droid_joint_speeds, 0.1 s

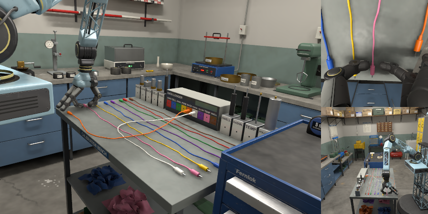R joints -8 53 35 108 -47 36 -99, 569 357 858, -4 0 -100, -99 15 4, 22, tips 0 -24 158, 30 124 157, 0 22 160, -30 122 159. Torso joints 575. Base. Camera -106 -686 1242, 74 61 -29, 65 -76 6

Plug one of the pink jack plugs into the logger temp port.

[-0.02, 0.04, -0.02, -0.03, -0.01, -0.01, 0.01, 0.85, 0.000, 0.000, 0.000, 0.000, 0.000, 0.000, 0.000, 0.000, 0.000, 0.000, 0.000, 0.000, -0.001, 0.000, 0.000, 0.00]
